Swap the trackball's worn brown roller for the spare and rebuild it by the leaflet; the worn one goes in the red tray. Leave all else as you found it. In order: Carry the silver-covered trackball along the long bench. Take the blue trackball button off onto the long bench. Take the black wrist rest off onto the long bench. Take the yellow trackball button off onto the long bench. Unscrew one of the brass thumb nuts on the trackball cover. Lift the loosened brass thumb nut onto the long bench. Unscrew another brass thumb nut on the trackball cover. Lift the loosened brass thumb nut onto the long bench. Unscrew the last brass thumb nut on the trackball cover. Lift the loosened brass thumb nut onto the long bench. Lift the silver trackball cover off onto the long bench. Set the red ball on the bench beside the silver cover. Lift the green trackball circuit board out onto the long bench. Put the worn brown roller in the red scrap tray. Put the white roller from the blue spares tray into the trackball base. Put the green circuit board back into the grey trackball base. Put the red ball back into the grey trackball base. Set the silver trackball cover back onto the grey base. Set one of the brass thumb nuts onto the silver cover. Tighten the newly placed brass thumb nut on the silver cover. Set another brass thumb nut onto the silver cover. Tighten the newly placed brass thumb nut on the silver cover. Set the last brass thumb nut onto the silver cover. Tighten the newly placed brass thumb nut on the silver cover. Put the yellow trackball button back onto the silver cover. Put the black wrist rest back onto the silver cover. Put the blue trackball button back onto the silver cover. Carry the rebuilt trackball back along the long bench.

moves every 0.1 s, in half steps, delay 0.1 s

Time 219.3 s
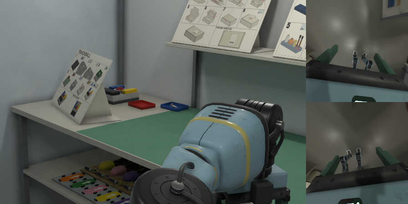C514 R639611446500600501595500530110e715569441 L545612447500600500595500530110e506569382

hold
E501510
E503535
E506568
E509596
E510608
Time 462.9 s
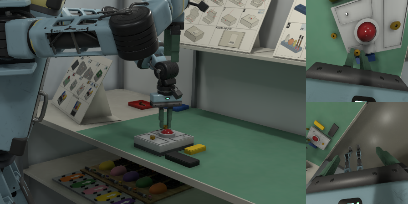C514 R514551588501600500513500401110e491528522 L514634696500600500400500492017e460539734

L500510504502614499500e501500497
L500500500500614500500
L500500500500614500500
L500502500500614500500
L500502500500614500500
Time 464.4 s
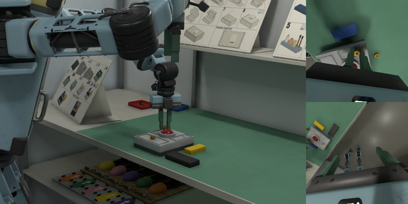C514 R514551588501600500513500401110e491528522 L514635697500600501600500503017e460540735

L499502498500614500500
L499502498501614502500
L499502498501612502500
L499502498501612502500
L499502498501614502500e503498497
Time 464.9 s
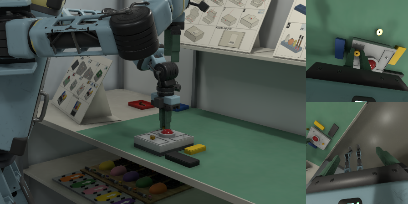C514 R514551588501600500513500401110e491528522 L514635697501600500560500420017e460540735

L499502498501614502500
L500502500501610502500
L500502500501574502500
L498502501500530500500
hold
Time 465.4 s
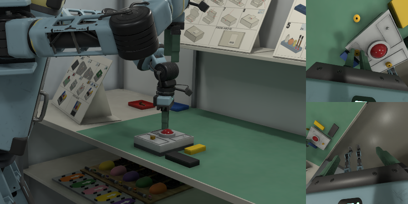C514 R514551588501600500513500401110e491528522 L514635697500600500478500403017e460540734

hold
L498502501500452500510
L498502501500404500500e503498497
L498502501498386501500
L502498499499386498500
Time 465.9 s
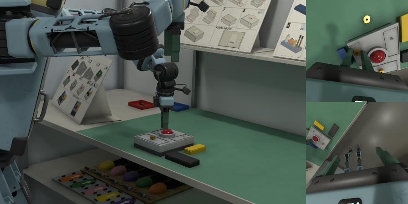C514 R514550588501600500513500401110e491528522 L514635697500600500532500405027e460540735

L500502500500388500500e502498499
L500500500499388498500
L500498500499386498500
L500498500499386498500
L500500500500386500500e501496497
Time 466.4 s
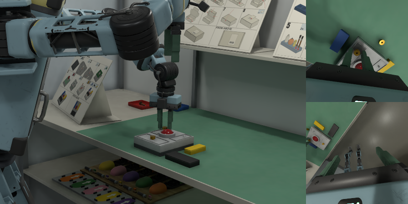C514 R514550588501600500513500401110e491528522 L514635697500600500596500472027e460540735

L500500500500386500500
L502500499499388498500
L497502499499388498500e500498500
L500500500499386498500
L502500499499386498500
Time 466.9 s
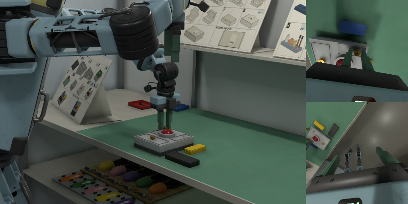C514 R514550588501600500513500401110e491528522 L514635697500600500571500570027e460540734

L500502500500388500500
L500500500500388500500e502496499
L500500500499386498500
L500498500499386498500
L500498500499386498500e502496499
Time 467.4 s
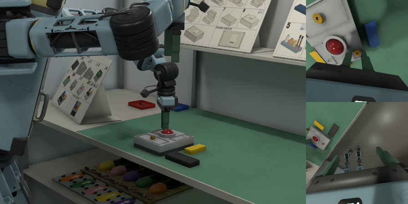C514 R514551588501600500513500401110e491528522 L514635697500600500473500596027e460540734

L500500500500386500500
L500500500498388501500
L500500500499388498500
L500502500500386500500e501496497
L500500500500386500500
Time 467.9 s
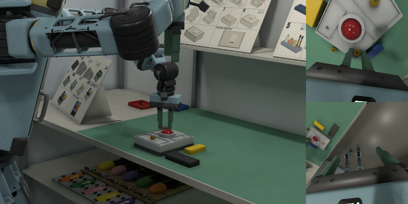C514 R514550588501600500513500401110e491528522 L514635697500600500403500523027e460540735

L500498500499390498485
L499502498500426500500
L500502500500476500500
L500500500500534500500
L500500500500584500500e502496499
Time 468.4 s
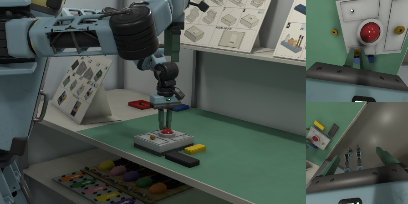C514 R514551588501600500513500401110e491528522 L514635697500600500407500463018e460539734

L500500500500608500500
L500500500501614502500
L500500500501614502500
L502500499501612502500
L502500499500612500500e501498497
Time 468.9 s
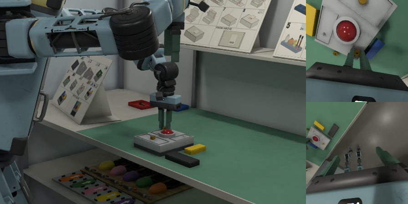C514 R514550588501600500513500401110e491528522 L514635697500600500426500567018e460540734

L502500499500614500500
L502500499500614500500
L502500499500614500500
L502500499500614500500e502498499
L502502499500612500500
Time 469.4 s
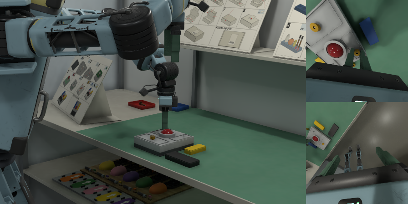C514 R514551588501600500513500401110e491528522 L514635697500600500513500599018e460540734

L502502499500612500500
L502502499500614500500
L501502497500614500500e502498499
L499502498500614500500
L499502498501614502500
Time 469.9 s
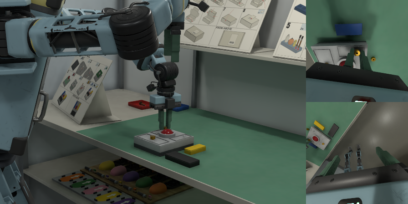C514 R514551588501600500513500401110e491528522 L514635697500600500593500537018e460540735

L499502498501614502500
L499502498501612502500
L499502498500612500500e502498499
L499502498499614503500
L499502498501614502500
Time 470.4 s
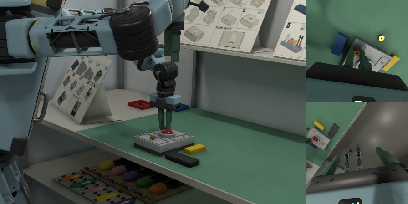C514 R514551588501600500513500401110e491528522 L514635697500600500570500429018e460540735

L500502500501614502500
L500502500501614502500
L500502500501612502500e501498497
L500502500500584500500
L500502500500538500500
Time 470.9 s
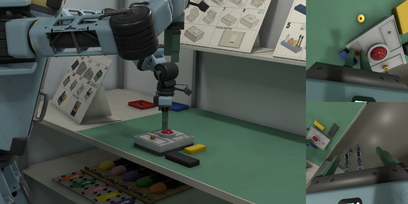C514 R514550588501600500513500401110e491528522 L514635697500600500485500401018e460540735

hold
hold
L500502500500452500510
L500502500500404500509
L500500500500386500500e502496499
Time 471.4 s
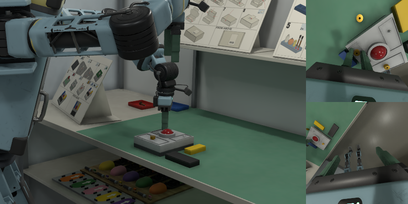C514 R514551588501600500513500401110e491528522 L514635697500600500499500400028e460540735

L500498500499386498500
L500500500499388498500
L500500500500388500500
L500500500500386500500e501496497
L500500500499386498500
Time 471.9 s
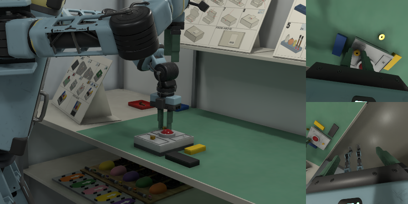C514 R514550588501600500513500401110e491528522 L514635697500600500592500461027e460540734

L500500500499388498500
L497502499500388500500e500498500
L500500500499386498500
L502498499499386498500
L500500500500386500500e502498499
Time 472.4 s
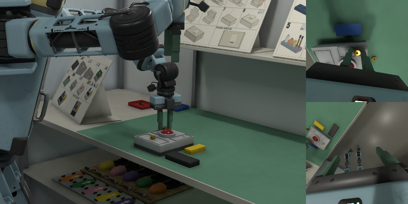C514 R514551588501600500513500401110e491528522 L514635697500600500585500553027e460540734

L500500500500388500500
L500500500499388498500
L500500500499386498500e500496500
L500502500500386500500
L502500499500388500500
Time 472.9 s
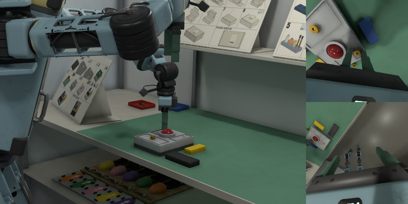C514 R514550588501600500513500401110e491528522 L514635697500600500484500599027e460540734

L500500500499388498500
L500500500499386498500e500496500
L500500500500386500500
L500500500500386500500
L500500500500392500485
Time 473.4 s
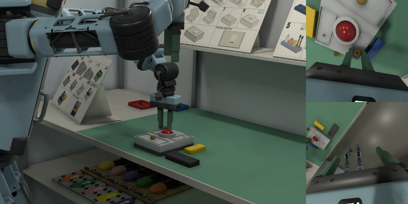C514 R514550588501600500513500401110e491528522 L514635697500600500406500534027e460540734

L500500500500432500500
L500500500500480500500
L500500500500540500500e502494499
L500500500500588500500
L500500500500608500500
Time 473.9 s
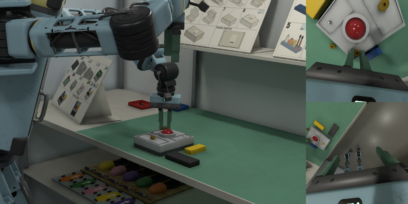C514 R514551588501600500513500401110e491528522 L514635697500600500407500536018e460539734

L500500500500612500500
L500500500500614500500e501498497
L500500500501614502500
L500500500501614502500
L500500500500614500500
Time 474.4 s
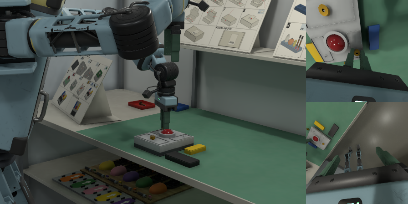C514 R514551588501600500513500401110e491528522 L514635697499600500486500599017e460540734

L500500500500612500500
L499500498500612500500e502498499
L499500498500614500500
L499502498501614502500
L499500498501614502500
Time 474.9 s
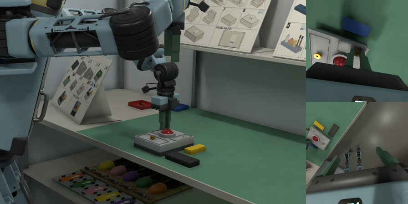C514 R514551588501600500513500401110e491528522 L514635697500600500580500560017e460540734

L500502500501612502500e502498499
L500502500500612500500
L500502500500614500500
L500502500501614502500
L500502500501612502500e501498497
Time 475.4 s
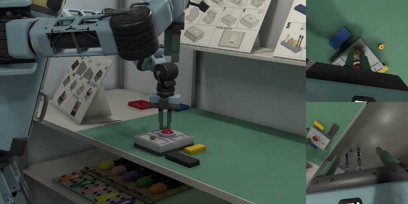C514 R514550588501600500513500401110e491528522 L514635697500600500595500469017e460540735

L500502500501614502500
L500502500501614502500
L500502500501612502500
L500502500501612502500e502498499
L500502500500610500500
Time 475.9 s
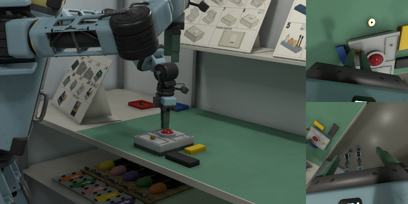C514 R514551588501600500513500401110e491528522 L514636697500600500520500402017e460541735

L500502500500576500500
L500502500500530500500
L500502500500506500500
hold
L500502500500496500510
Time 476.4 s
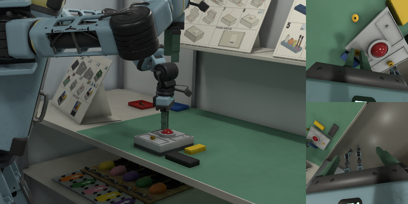C514 R514550588501600500513500401110e491528522 L514636697500600500475500403017e460540735

L500502500500462500500
L500500500500418500500
L500498500500396500500e503494497
L500500500500392500500
L502498499499390498500
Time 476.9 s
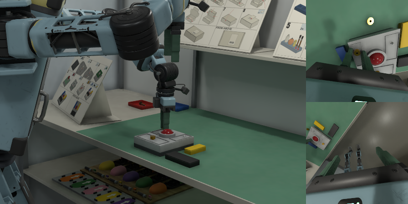C514 R514550588501600500513500401110e491528522 L514636697500600500543500410027e460540734

L498502501499390498500
L500500500500390500500e500498500
L500500500500390500500
L500498500499392498500
L500500500499392498500e500496500
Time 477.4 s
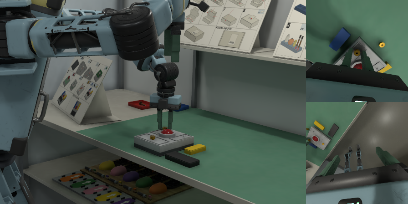C514 R514551588501600500513500401110e491528522 L514636697500600500598500481027e460540734

L500500500500390500500
L500500500500390500500
L499502498499392498500
L500500500499392498500e502496499
L500500500499390498500
